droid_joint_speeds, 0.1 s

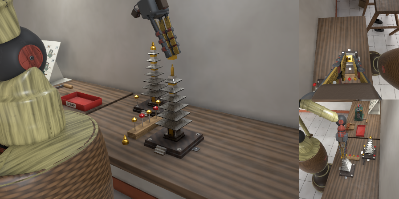R joints -2 -19 54 87 -27 62 106, 493 -95 341, 0 -41 -91, -100 1 0, 21. Torso joints 256. Base. Camera -257 -604 514, 73 59 -35, 61 -79 -5

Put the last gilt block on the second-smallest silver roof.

[-0.01, 0.02, 0.05, 0.01, -0.02, -0.08, 0.06, 1.00, 0.000, 0.000, 0.000, 0.00]
